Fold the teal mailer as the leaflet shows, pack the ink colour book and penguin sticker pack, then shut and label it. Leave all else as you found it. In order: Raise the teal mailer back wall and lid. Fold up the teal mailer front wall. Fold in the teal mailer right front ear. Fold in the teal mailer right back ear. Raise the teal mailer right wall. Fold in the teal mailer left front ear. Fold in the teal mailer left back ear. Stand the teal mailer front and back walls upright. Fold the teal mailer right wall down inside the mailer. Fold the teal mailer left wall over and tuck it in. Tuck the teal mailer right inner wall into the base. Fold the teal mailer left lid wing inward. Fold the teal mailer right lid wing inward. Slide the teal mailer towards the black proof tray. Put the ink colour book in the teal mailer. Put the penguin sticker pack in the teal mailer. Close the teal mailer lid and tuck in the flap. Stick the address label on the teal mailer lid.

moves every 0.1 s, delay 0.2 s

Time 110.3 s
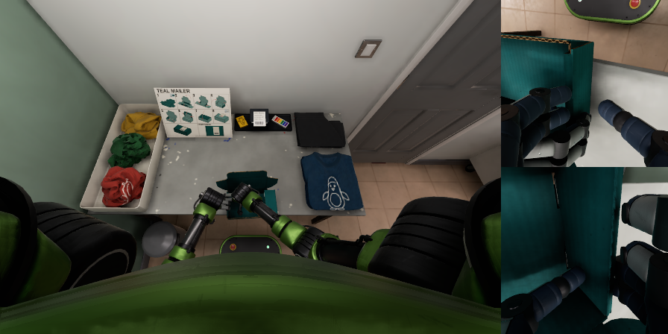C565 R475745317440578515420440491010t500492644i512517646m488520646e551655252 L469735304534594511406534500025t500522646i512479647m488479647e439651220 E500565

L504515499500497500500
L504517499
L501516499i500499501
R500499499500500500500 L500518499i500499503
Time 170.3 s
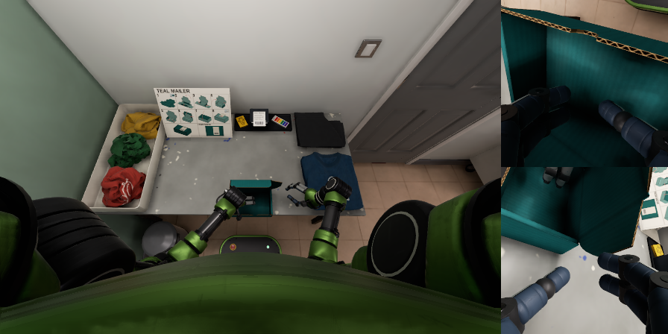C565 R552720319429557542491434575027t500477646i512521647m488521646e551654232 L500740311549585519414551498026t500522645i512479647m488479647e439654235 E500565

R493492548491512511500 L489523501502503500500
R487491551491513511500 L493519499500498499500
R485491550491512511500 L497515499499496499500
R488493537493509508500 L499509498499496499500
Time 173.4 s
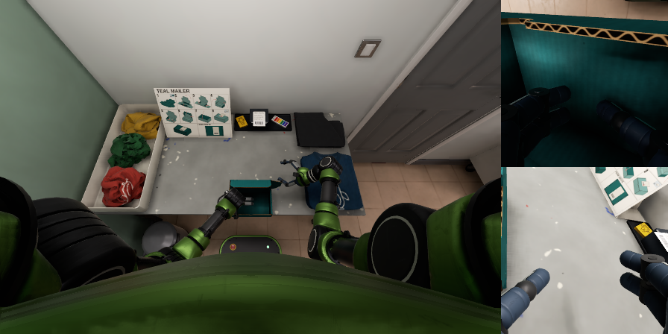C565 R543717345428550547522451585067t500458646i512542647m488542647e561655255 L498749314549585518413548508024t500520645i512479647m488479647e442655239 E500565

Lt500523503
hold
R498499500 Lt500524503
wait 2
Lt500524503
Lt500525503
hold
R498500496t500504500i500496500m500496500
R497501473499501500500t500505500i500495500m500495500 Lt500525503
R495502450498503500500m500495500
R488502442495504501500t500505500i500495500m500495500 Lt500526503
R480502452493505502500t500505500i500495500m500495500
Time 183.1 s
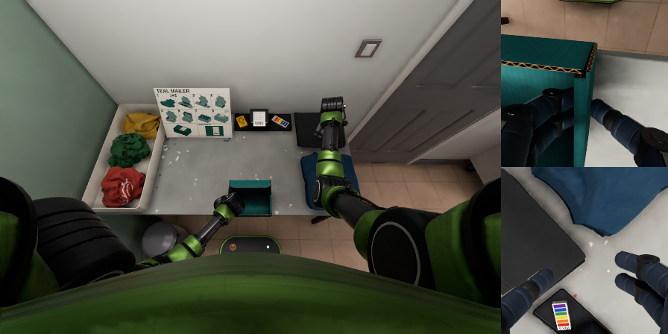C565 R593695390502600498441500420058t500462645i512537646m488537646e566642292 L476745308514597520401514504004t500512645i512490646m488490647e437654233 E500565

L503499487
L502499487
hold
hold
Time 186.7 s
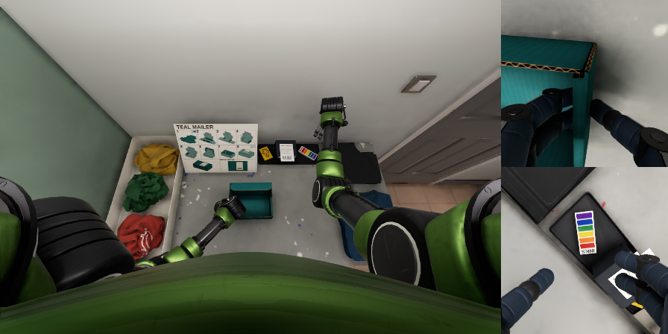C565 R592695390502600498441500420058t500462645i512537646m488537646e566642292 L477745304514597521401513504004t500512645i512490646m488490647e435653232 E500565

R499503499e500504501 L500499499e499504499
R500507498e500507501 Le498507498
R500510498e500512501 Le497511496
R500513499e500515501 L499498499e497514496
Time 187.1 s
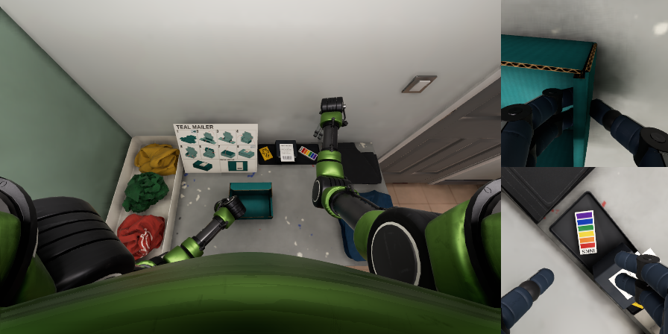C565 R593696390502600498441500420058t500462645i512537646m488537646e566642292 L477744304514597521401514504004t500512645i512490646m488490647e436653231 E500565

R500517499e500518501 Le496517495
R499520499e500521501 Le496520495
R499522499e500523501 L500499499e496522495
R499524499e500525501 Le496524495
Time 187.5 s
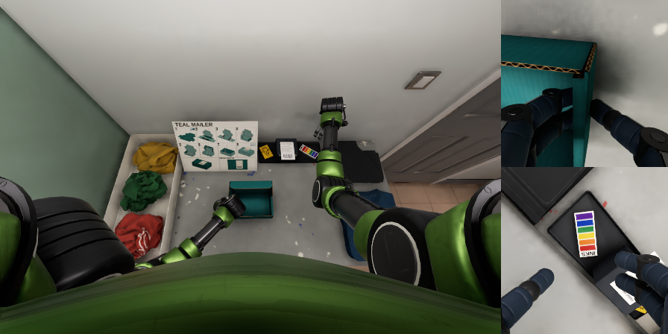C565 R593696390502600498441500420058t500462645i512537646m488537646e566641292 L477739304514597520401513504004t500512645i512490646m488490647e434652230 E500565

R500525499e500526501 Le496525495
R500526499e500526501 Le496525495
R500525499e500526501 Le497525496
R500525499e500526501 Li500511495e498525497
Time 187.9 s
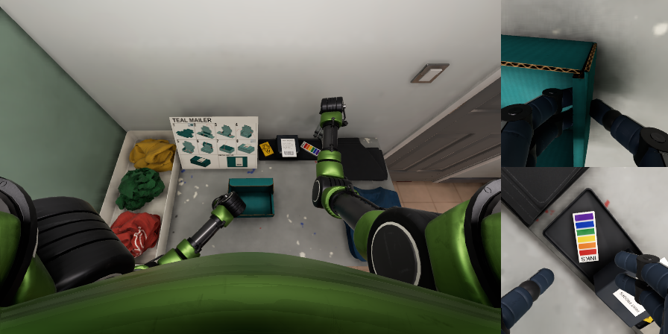C565 R592696390502600498441500420058t500462645i512537646m488537646e566641292 L477730304514597521401514504004t500512645i512490646m488490647e433651228 E500565

R500523499e500525501 Le498524497
R500521499e500522501 L500500499e499522498
R500518499e500519501 Le499519498
R500515499e500516501 Le500516499
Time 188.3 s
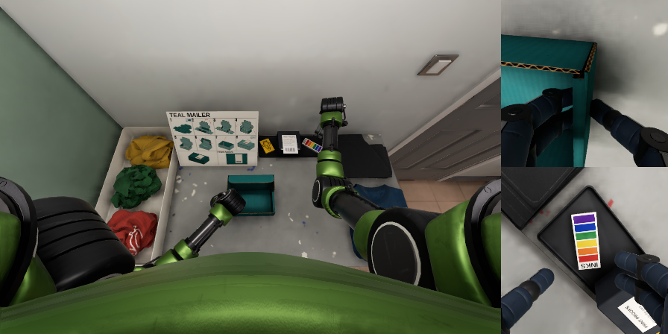C565 R593696390502600498441500420058t500462645i512537646m488537646e566641292 L477721304514597521401514504004t500512645i512490646m488490647e432651227 E500565

R499512499e500513501 L500501499e500513499
R499508499e500509501 L499501499e500509500
hold
R500502499
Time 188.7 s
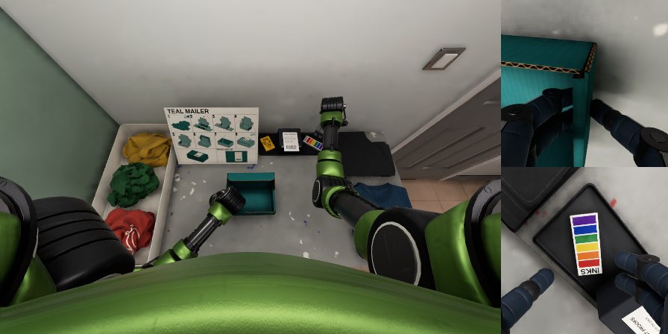C565 R593695390502600498441500420058t500462645i512537646m488537646e566642292 L477716304514597521401514504004t500512645i512490646m488490647e431651226 E500565

R500500499
L500500499
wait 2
R497513499500499500500 Lt500493497i500507497m500507497
R495526499 L500499499t500499500i500501500m500501500
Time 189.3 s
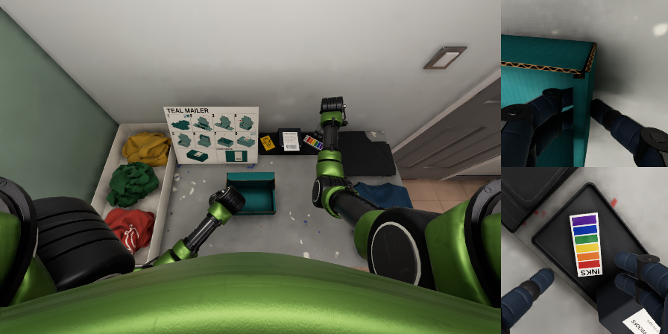C565 R593696390502600498441500420058t500462645i512537646m488537646e566642292 L477715304514597521401514504004t500512645i512490646m488490647e431652226 E500565

R494534498500498500500 Lt500501500i500499500m500499500
R495531499 L500497499t500502500i500497500m500497500
R497526499501498500500 L499494498t500503500i500496500m500496500
R498523499 L498488496500499500500t500506500i500494500m500492500
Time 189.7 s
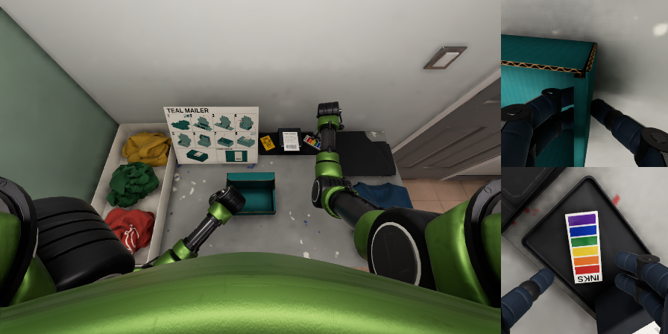C565 R591704390502600498442500419058t500462645i512537646m488537646e566642292 L477715304514597521401514504007t500513646i512489647m488489648e431652226 E500565

R499522499 L496477493t500508500i500492500m500490499
R500522499 L495468491t500506500m500493499
R500521499 L494467492500499498500
R500520499 L493475496498500495500
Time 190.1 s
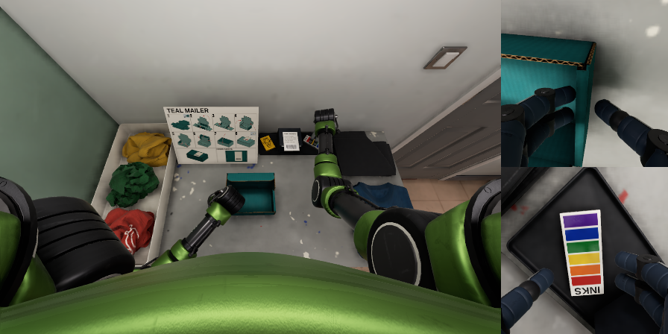C565 R591711390502600499443500418058t500462645i512537646m488537646e566642292 L477711303514597521401514503018t500519646i512483647m488483647e430651226 E500565

R500516499 L490489502495501488500
R500512499 L486501508493502480500
R500508499 L481505513494503473500
R500505499 L477503515496503469500
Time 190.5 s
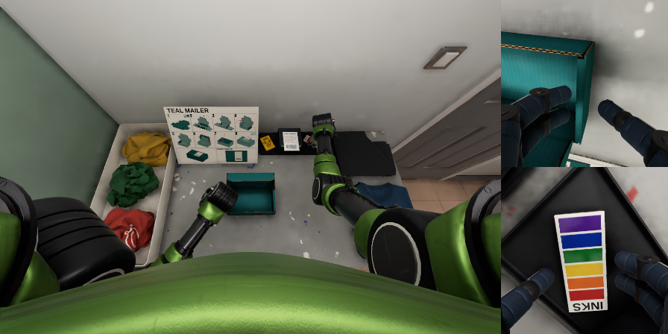C565 R591719390502600499443500418058t500462645i512537646m488537646e566641294 L474703302522596517402522503025t500522646i512479647m488479646e430650222 E500565

R500503499 L475500516498502467500
R500502499 L472500516498502465500
R500503500 L470502515498503464500
R500503500 L476504510497504470500
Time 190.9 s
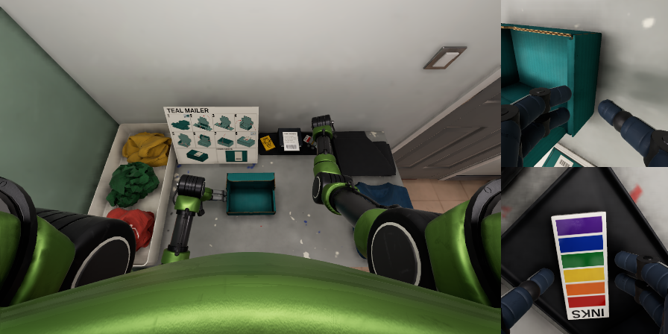C565 R591721390502600499443500418058t500462645i512537646m488537646e566641295 L468703307556583510417556503025t500522646i512479647m488479646e443650214 E500565

L490506502494504482500
L502507496492503494500
R499502498500501499500
Rm500499501
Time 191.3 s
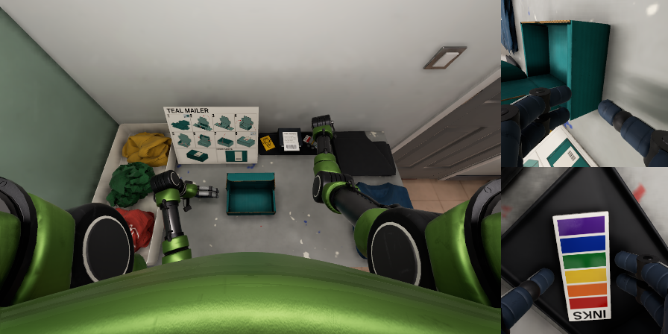C565 R591721391502600499443500418058t500462645i512537646m488538646e567640295 L462705310579561504439579503025t500522646i512479647m488479646e454653224 E500565

hold
hold
hold
Rt500505500i500495500m500495500
hold
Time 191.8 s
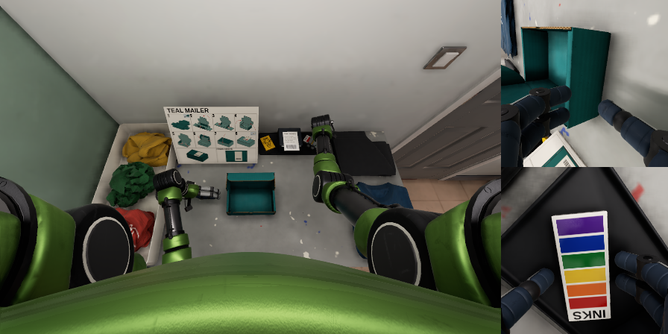C565 R591721391502600498442500418058t500462645i512537646m488537646e566640296 L463706309579562500438579500025t500522646i512479647m488479646e453653226 E500565

Rt500505500
Rt500505500i500496500
Ri500496500m500495500
Rt500505500i500496500m500500501
Rt500504500i500496500
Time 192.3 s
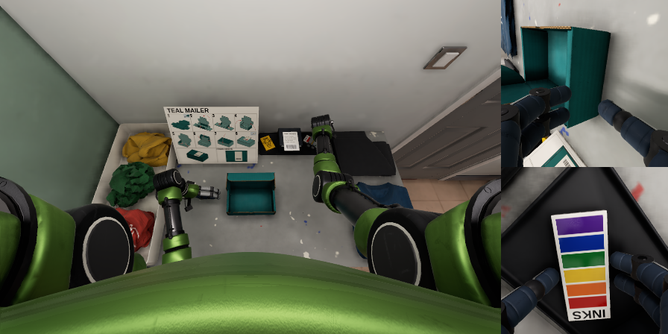C565 R591721391502600498442500418049t500468645i512531646m488536646e566640296 L463706309579562500438579500025t500522646i512479647m488479646e453653226 E500565

Rt500501500i500500501
R500502498t500504499i500497500m500496500
Rt500508498i500493498m500492499
Rt500512497i500489498m500489499
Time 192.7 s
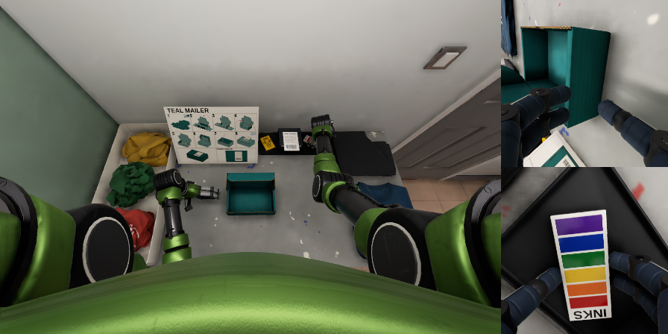C565 R591721391502600499442500418046t500470645i512530647m488535646e566640296 L463706309579562500438579500025t500522646i512479647m488479646e453653226 E500565

hold
Rt500512497i500487497
Ri500486497m500493499
hold
hold
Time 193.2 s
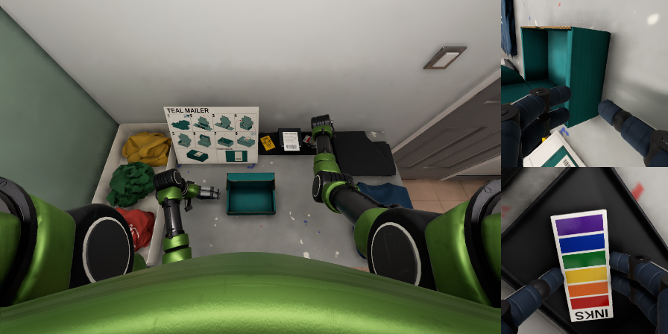C565 R591721391502600498442500418040t500473645i512530646m488531646e566640296 L463706309579562500438579500025t500522646i512479647m488479646e453653226 E500565

R500488498
R500475498
R500463498
R499460498
R499461497
R499462498
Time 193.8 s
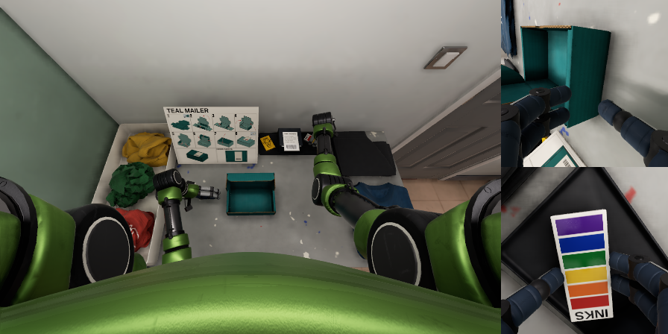C565 R591715390502600499442500418040t500473645i512529646m488531646e566642293 L463706309579562500438579500025t500522646i512479647m488479646e453653225 E500565

R500466499
R499471498
R497481494
R493489487499501500500
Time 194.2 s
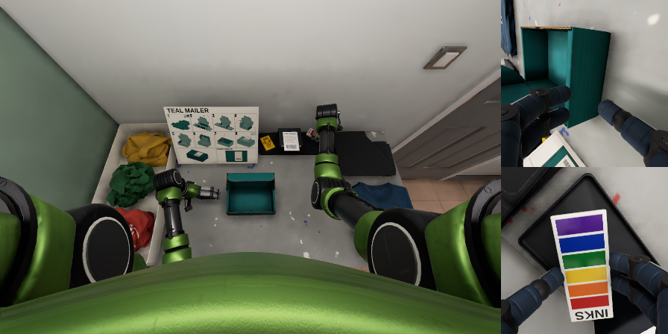C565 R591702390503600499442501418040t500473645i512529646m488531646e565643291 L463705309579562500438579500025t500522646i512479647m488479646e453653226 E500565

R486497474498503500500
R479500461497504500500
R471499446496506500500
R466497434496506500500
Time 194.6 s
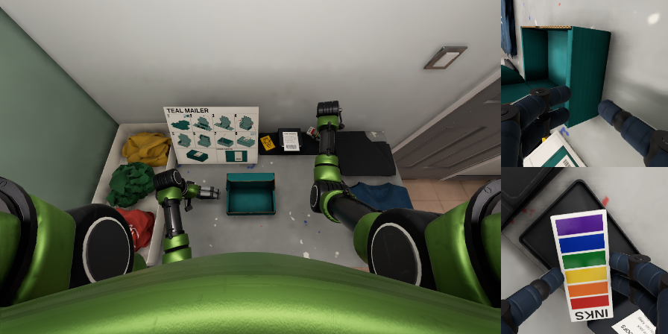C565 R589698387502600498442500419040t500473645i512529646m488531646e564645287 L463706309579562500438579500025t500522646i512479647m488479646e453653226 E500565

R462495426497507500500
R461496421498507499500
R462498422500506499500
R464501424502505499500
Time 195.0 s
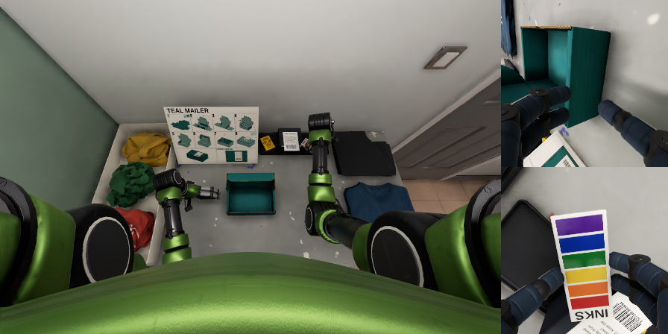C565 R578697366502600494436497423040t500473645i512529646m488531646e560652270 L463706309579562500438579500025t500522646i512479647m488479646e453653226 E500565

R465503427503504499500
R466505428503503499500
R466506428503503499500
R467506428503503499500
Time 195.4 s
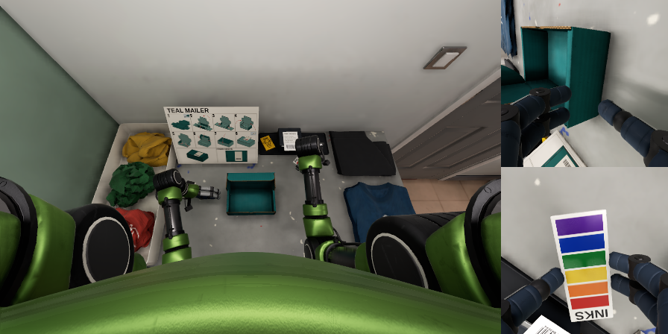C565 R565697341504600496431500428040t500473645i512529646m488531646e558655245 L463706309579562500438579500025t500522646i512479647m488479646e453653226 E500565

R466506429503503500500
R466505431503503500500
R464504436503502501500
R462503443504502502500
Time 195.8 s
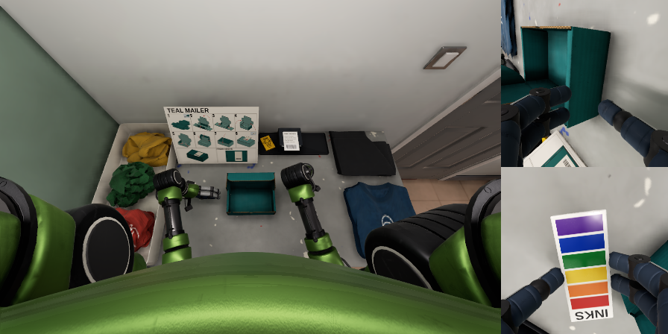C565 R554699317505600500429504430040t500473645i512529646m488531646e566652223 L463706310579562500438579500025t500522646i512479647m488479646e453653226 E500565

R459502455504501503500
R456502468505501503500
R451500484506501503500
R446498497508502503500
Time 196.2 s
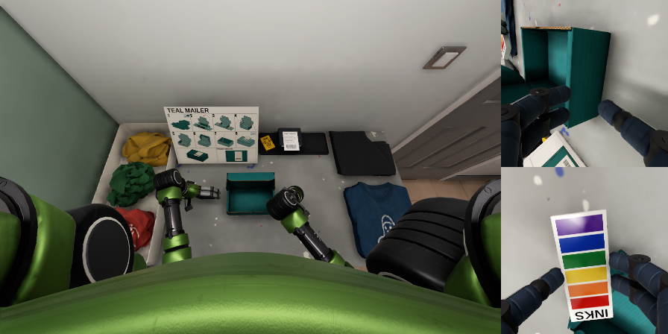C565 R541700297504600505427507432040t500473645i512529646m488531646e583648218 L463705310579562500438579500025t500522646i512479647m488479646e453653227 E500565

R439494507510503504500
R437492514511503504500
R442493522510504504500
R452497530507505503500
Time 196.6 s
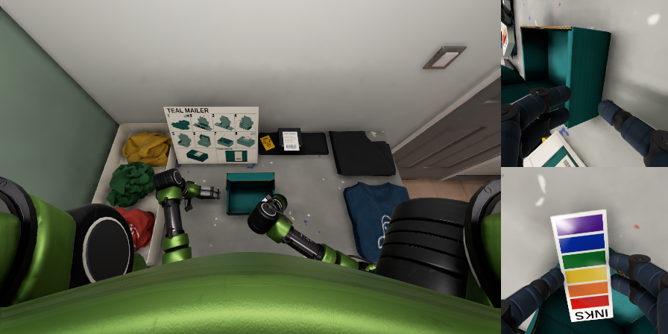C565 R524699294502599515425511435040t500473645i512529646m488531646e583650230 L463706310578562500438578500025t500522646i512479647m488479646e453653226 E500565

R464502536504507502500
R474507536502507501500
R487508524
R498508510500503500500
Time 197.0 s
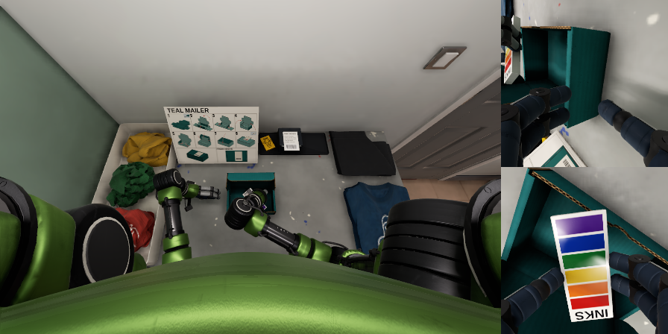C565 R506698304499597524421514440040t500473645i512529646m488531646e569654240 L463706310579562500438579500025t500522646i512479647m488479646e453653226 E500565

R504505500
R504502497
hold
hold
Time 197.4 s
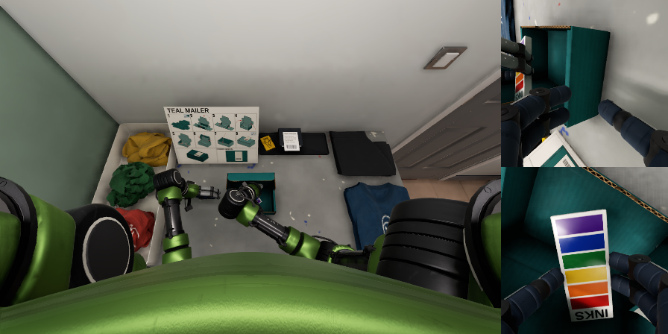C565 R503701310501597525418515444040t500473645i512529646m488531646e563655243 L463706309579562500438579500025t500522646i512479647m488479646e454653226 E500565

hold
R501520498500499501500
R503539496500498501500
R503548496
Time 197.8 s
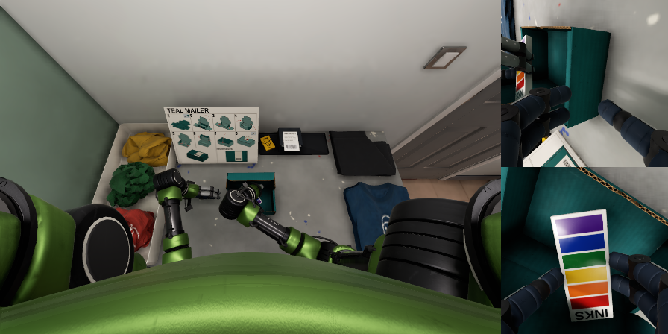C565 R504701310500597525418514444040t500473645i512529646m488531646e563655243 L463706310579562500438579500025t500522646i512479647m488479646e453653226 E500565

R502540498500499500500
R500529499
R500522500
R499517500
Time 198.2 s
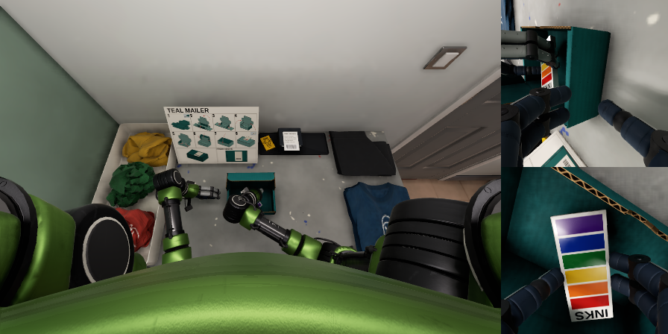C565 R504714309500597524419514443040t500473645i512529646m488531646e564655242 L463706310579562500438579500025t500522646i512479647m488479646e453653226 E500565

R500513500
hold
hold
R502505500i500490499m500495499
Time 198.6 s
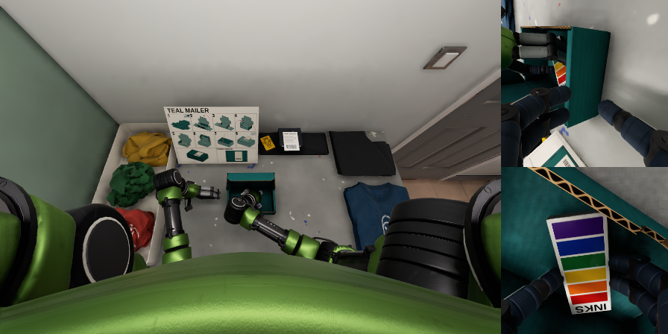C565 R504720309499597524419514443040t500472645i512528645m488530646e563655243 L463706310579562500438579500025t500522646i512479647m488479646e453653227 E500565

hold
hold
R502504500t500506499i500495500m500498500
R502502500t500499500i500499500m500499500
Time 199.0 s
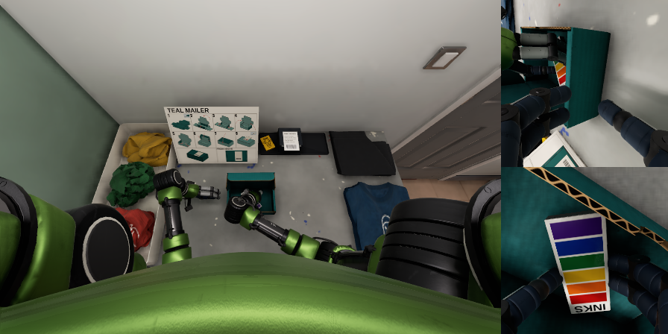C565 R504721309499597524419513443040t500471645i512527644m488529646e563655243 L463706310579562501438579500025t500522646i512479647m488479646e453653227 E500565

R501496500t500498500i500501500m500502500
R501488500t500498500i500503501m500503500
R501472499t500497500i500504501m500505500
R501458498t500492500i500509501m500508500
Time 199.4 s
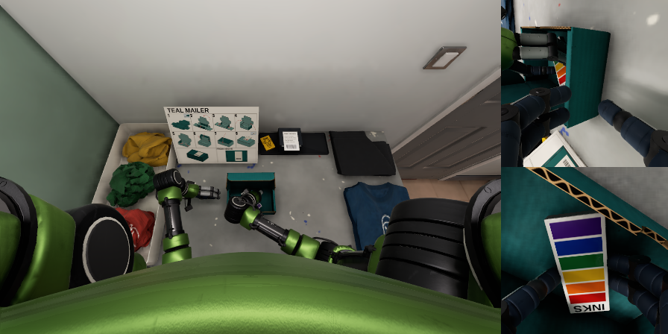C565 R504721309499597523419513443043t500469645i512528644m488530646e563655243 L463706310579562500438579500025t500522646i512479647m488479646e453653227 E500565

R501450498t500484500i500517501m500516500
R501451498t500477500i500524501m500523500
R502463498500501501500t500480500i500520501
R504478496501503503500m500512500
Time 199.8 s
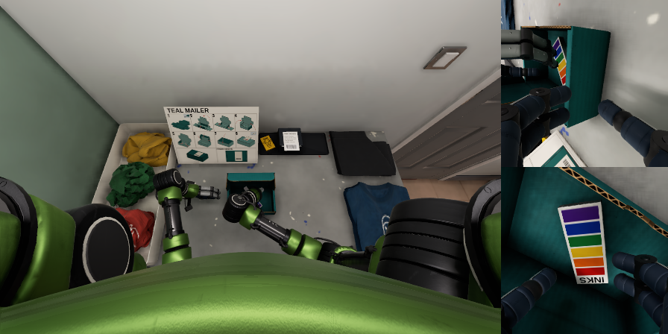C565 R504709309499597524419514443059t500462645i512537646m488538646e565655242 L463706310579562500438579500025t500522646i512479647m488479646e453653226 E500565

R510494491503508507500t500495500
R519504486505515512500
R532507480507524518500
R544506477507532522500
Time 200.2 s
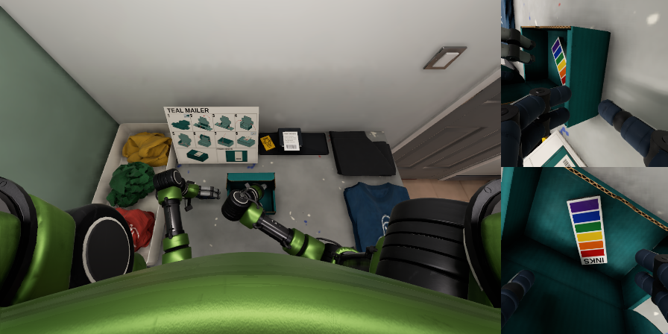C565 R505699308497597525417512446097t500442646i512556647m488556646e567655241 L463706310579562500438579500025t500522646i512479647m488479646e454653226 E500565

R555504479506539524500
R560506483503543525500
R560510488501546525500
R556515491499547525500
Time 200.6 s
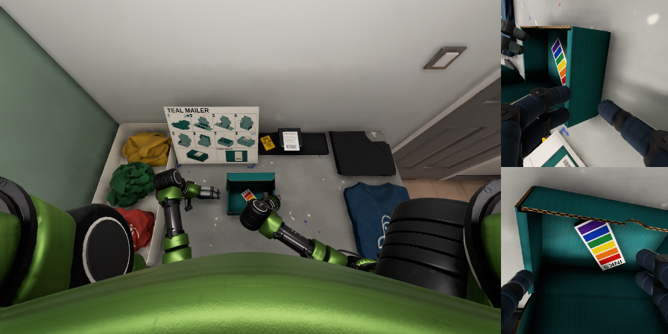C565 R518701301485592536403493476098t500442646i512556647m488557646e581651231 L463706310579562500438579500025t500522646i512479647m488479646e453653226 E500565

R549516494499545524500
R542515499500542522500
R533510508500538519500
R525505518499535517500
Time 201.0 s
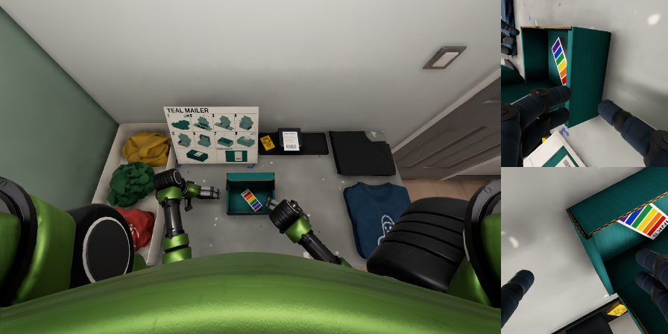C565 R537706298480587546411465529098t500442646i512556647m488557646e586644211 L463705310579562500438579500025t500522646i512479647m488479646e453653227 E500565

R519500530498536518500
R516496539497538520500
R514492546496542522500
R511490548494544523500
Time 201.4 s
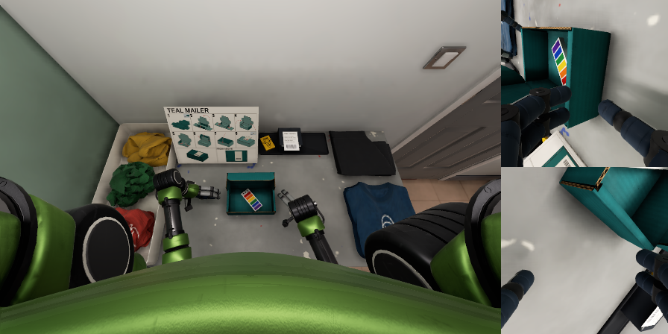C565 R547708303483583553441448562098t500442646i512556647m488557646e571644203 L463705310579562501438579500025t500522646i512479647m488479646e453653227 E500565

R508490547494544523500
R505491546494544523500
R502493544494544521500
R497494544493545519500
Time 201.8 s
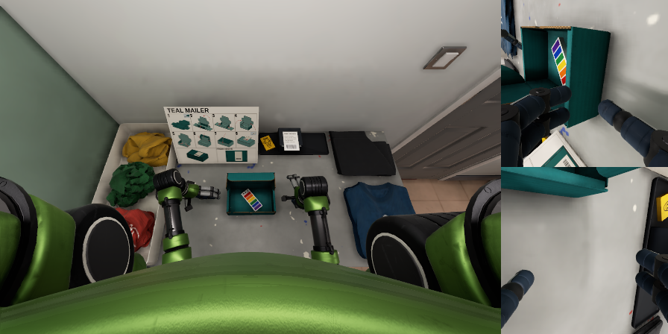C565 R551705319489582556494444582098t500442646i512556647m488557646e559651216 L463706310579562500438579500025t500522646i512479647m488479646e453653226 E500565

R491495543493546517500
R485495543492547515500
R479495543493548514500
R475495543492548512500
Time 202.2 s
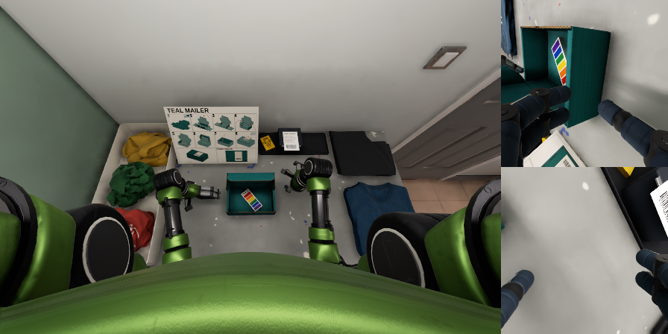C565 R551703334499585553549455574098t500442646i512556647m488557646e558654232 L463706310579562500438579500025t500522646i512479647m488479646e453653226 E500565

R474495543493548512500
R476494543493548512500
R478494543493548513500
R480493544493548513500
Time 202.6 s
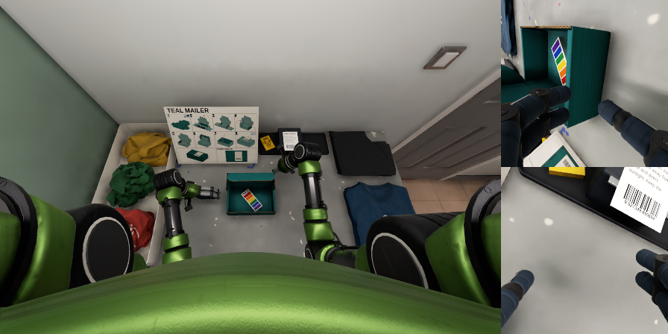C565 R544702349513590541588470538098t500442646i512556647m488557646e558655247 L463706310578562500438578500025t500522646i512479647m488479646e453653226 E500565

R481493544494548513500
R482494544494547513500
R482494543494547513500
R483495542494547514500
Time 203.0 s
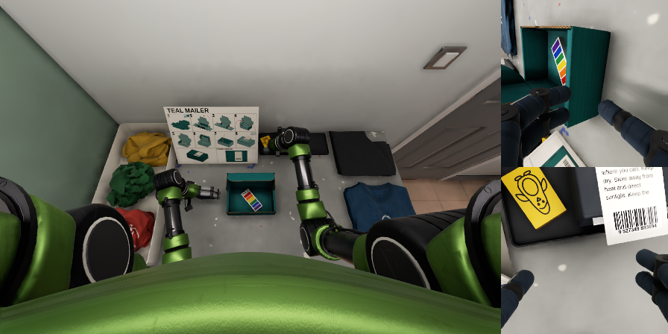C565 R537700364518595524598485485098t500442646i512556647m488557646e556653263 L463706309579562500438579500025t500522646i512479647m488479646e453653226 E500565

R483495542494547514500
R485497541494546515500
R486500539495544515500
R489503534496539514500
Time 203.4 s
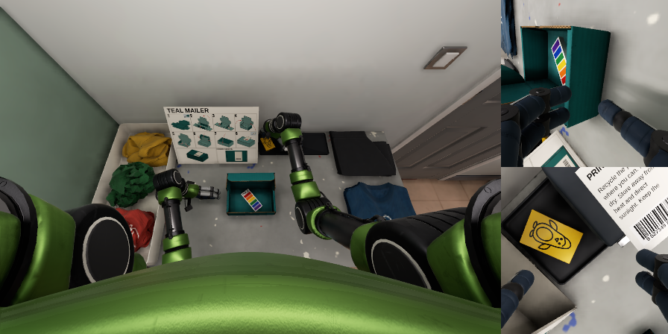C565 R531699379511599507576496436098t500442646i512556647m488557646e553649278 L463706309579562500438579500025t500522646i512479647m488479646e453653226 E500565

R495504520498525508500
R501504505499510503500
R503503496
R502502495500499499500
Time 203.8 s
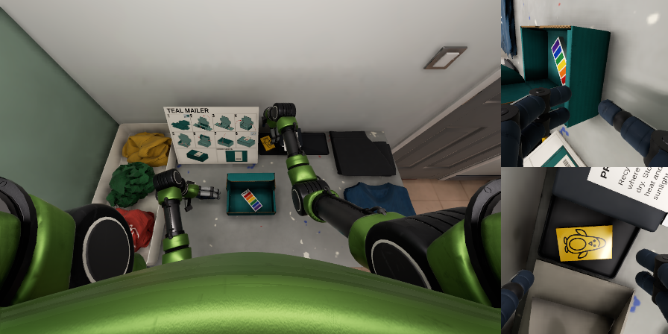C565 R526700391497600499540500408098t500442646i512556647m488557646e550643290 L463706309579562500438579500025t500522646i512479647m488479646e453653226 E500565

hold
hold
hold
R500508499
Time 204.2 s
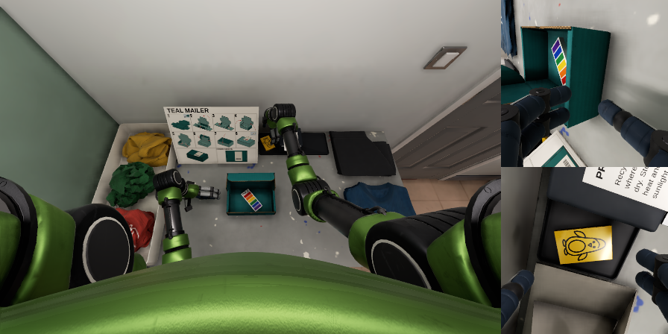C565 R527701390498600499539500408098t500442646i512556647m488557646e550644289 L463705309579562500438579500025t500522646i512479647m488479646e453653226 E500565

R500515498500499500500
R500520498 L501498499
R500518499
R500516499 L505500497501499505500
